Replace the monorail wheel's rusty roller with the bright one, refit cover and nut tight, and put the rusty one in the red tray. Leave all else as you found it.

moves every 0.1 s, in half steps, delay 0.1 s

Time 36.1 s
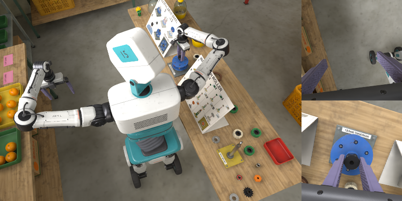C558 R539801526500600500455500589037e585719468 L348772431500600500596500530128e351706356

R500498500498386501500
R500498500498386501500e500502500
R500496500500386500500
R500496500500386500500
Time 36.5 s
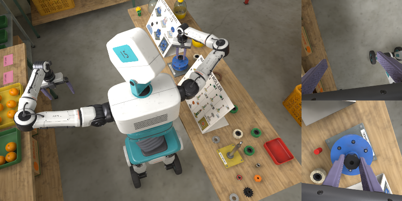C558 R539801526500600500401500512037e585720468 L348772431500600500596500530128e351706356

R500496500500386500500
R502496499500386500500e500500500
R502496499498386501500
R502496499500386500500
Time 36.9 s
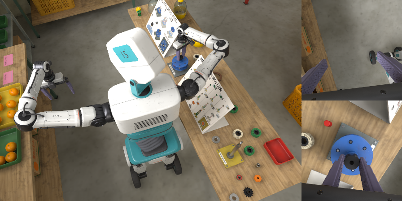C558 R539801526500600500427500431037e586721468 L348772431500600500596500530128e351706355

R502496499500386500500
R502494499498386501500e500500500
R502494499500386500500
R502494499500386500500
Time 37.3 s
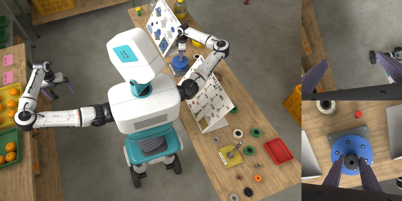C558 R539801526500600500506500400037e586723468 L348772431500600500596500530128e351706356

R502494499499386498500e498496501
R502494499500386500500
R502494499500386500500
R502494499499386498500
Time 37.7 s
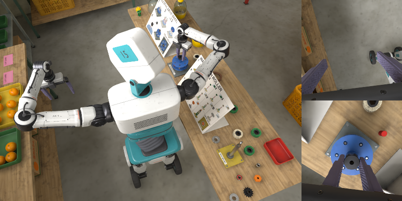C558 R539801526500600500581500441037e586723468 L348772431500600500596500530128e351706356

R502492499500386500500
R500496500500386500500e500500500
R500502500500394500500
R500500500500434500500
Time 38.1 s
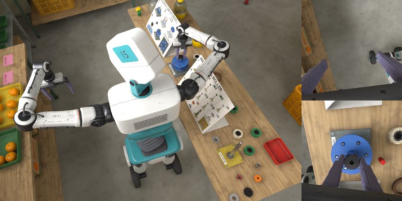C558 R539800526500600500597500524037e586724468 L348772431500600500596500530128e351706356

hold
hold
R500500500500500500500
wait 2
R500494500
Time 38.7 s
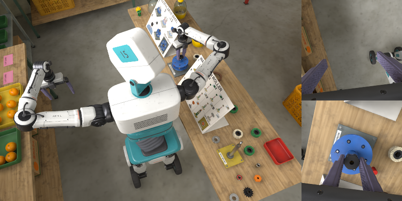C558 R539800526500600500586500551037e587724468 L348772431500600500596500530128e351706356

R500486500
R500474500
R497466499
R488464496
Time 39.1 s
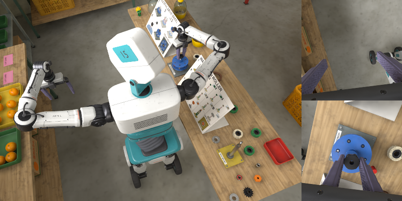C558 R539798526500600500586500551037e587723468 L348772431500600500596500530128e351706356

R473468488
R445480474e479482513
R420492464e472482518
R415508461e467490522
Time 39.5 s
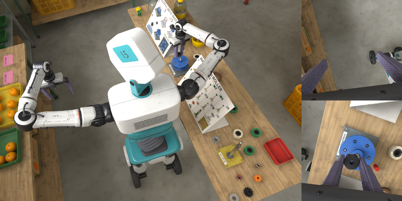C558 R532790523500600500586500551037e585720469 L348772431500600500596500530128e351706356

R422524463
R439546470
R457566479
R475588488
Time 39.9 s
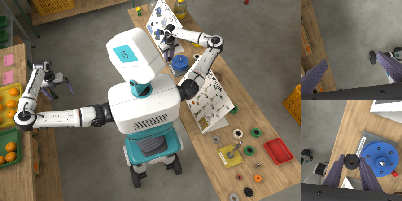C558 R515796515501600500586499551037e577720474 L348772431500600500596500530128e351706356

R490600495
R497598499e489534510
R500586500e490528508
R501562502
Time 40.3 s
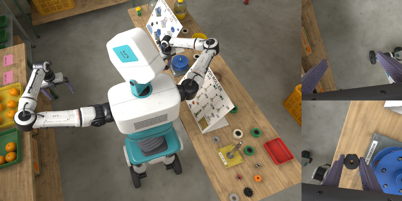C558 R512816513500600499586500551037e574728477 L348772431500600500596500530128e351706356

R500540500
R502522499
R502512499500500500519
hold
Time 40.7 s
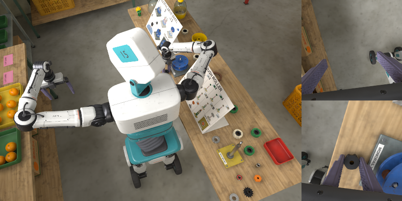C558 R512827513500600500586500551037e572732478 L348772431500600500596500530128e351706356

R500502500
hold
hold
hold
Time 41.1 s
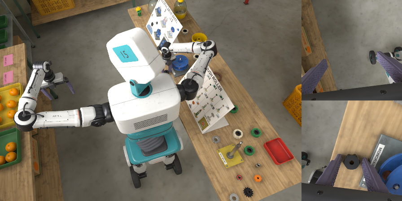C558 R512828513500600500586500551052e572732478 L348772431500600500596500530128e351706356

hold
hold
R500490500
R501478502
R501454502
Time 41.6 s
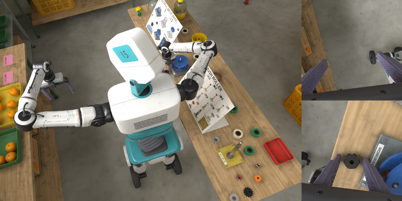C558 R512826513500600500586500551056e572732478 L348772431500600500596500530128e351706356

R500432500
R500412500
R505402502500502500504
R518408509500510500500e514462487
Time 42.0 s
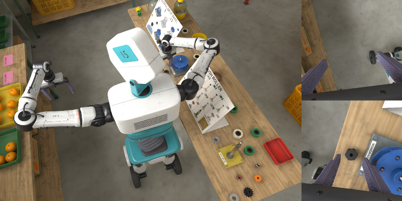C558 R512809514500600500586500551056e575726476 L348772431500600500596500530128e351706356

R532422514499516498500e518466483
R552442522499524498500e523480481
R567460530497532499500
R581478538498538501500
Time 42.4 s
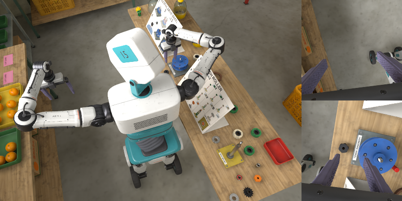C558 R521794517500600500593500537060e580720472 L348772431500600500596500530128e351706356

R584490541500540500500
R568498532502532499500
R545500521501520497500
R520500510499510498500
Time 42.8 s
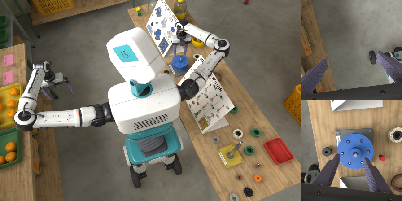C558 R537792525499600500599501512060e586721468 L348772431500600500596500530128e351706356

hold
hold
R500500500
R500502500500500500492
R500510500
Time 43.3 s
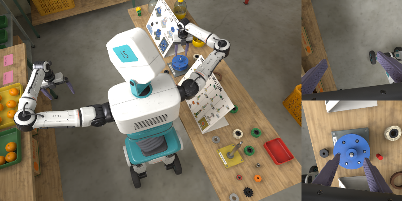C558 R539792526500600500600500509060e586721467 L348772431500600500596500530128e351706356

R500522500
R500536500
R500548500
R500550500e499510503
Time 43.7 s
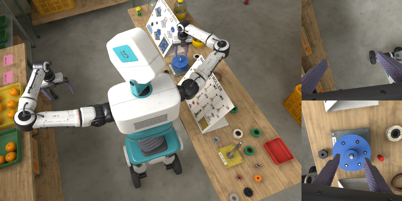C558 R539796526500600499600500509060e586723468 L348772431500600500596500530128e351706356

R500544500e497504503
R498530501e497504503
R500518500e502510499
Re502506499
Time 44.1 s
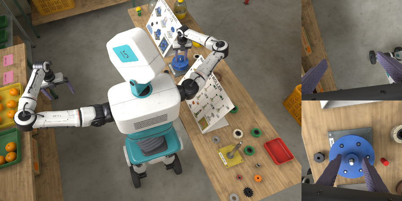C558 R539806526500600499600500509052e585724469 L348772431500600500596500530128e351706356

R500502500
hold
R500500500500500500472
R500500500
hold
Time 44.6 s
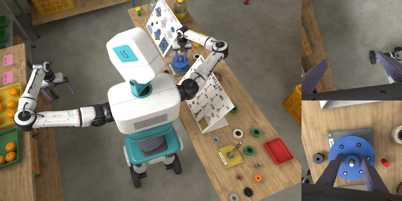C558 R539807526500600499600500509052e586725469 L348772431500600500596500530128e351706356

hold
hold
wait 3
R500492500
R500482500
